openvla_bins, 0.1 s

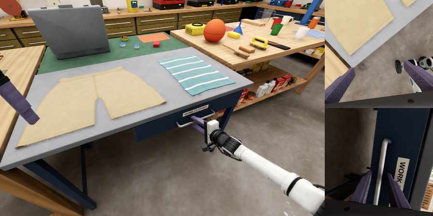R 174 76 776, -40 -30 87, -15 -91 -38, 38. L -406 22 365, 0 73 68, 100 7 -7, 128. Base. Head 6 43. Camera 1322, 0 -73 -68

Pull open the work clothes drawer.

128 128 129 128 128 128 75 128 128 128 128 128 128 255 128 128 128 128 128
